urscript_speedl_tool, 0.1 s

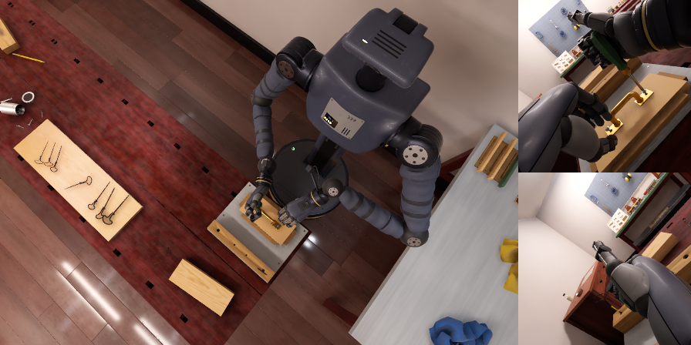R 26 1024 109, 42 -8 -91, -91 -4 -41, 0, tips 68 94 79, 22 49 70, 5 48 69, -12 43 67, -29 47 61. L 110 1122 154, -33 93 -18, 81 38 46, 21, tips 14 -29 124, 21 -65 125, 4 -65 125, -12 -65 122, -28 -67 109. Base. Camera 2089, 1 96 27, 100 -1 0

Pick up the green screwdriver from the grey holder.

speedl(in_tool([0.008, -0.115, 0.010, 1.67, 0.04, 0.16]), a=5) # right
rq_move(255) # right
set_thumb([0.000, 0.000, 0.000]) # right
set_index([0.000, 0.000, 0.000]) # right
set_middle([0.000, 0.000, 0.000]) # right
set_ring([0.000, 0.000, 0.000]) # right
set_little([0.000, 0.000, 0.000]) # right
speedl(in_tool([0.000, 0.000, 0.000, 0.00, 0.00, 0.00]), a=5) # left
rq_move(200) # left
set_thumb([0.000, 0.000, 0.000]) # left
set_index([0.000, 0.000, 0.000]) # left
set_middle([0.000, 0.000, 0.000]) # left
set_ring([0.000, 0.000, 0.000]) # left
set_little([0.000, 0.000, 0.000]) # left
set_base([0.000, 0.000, 0.00])
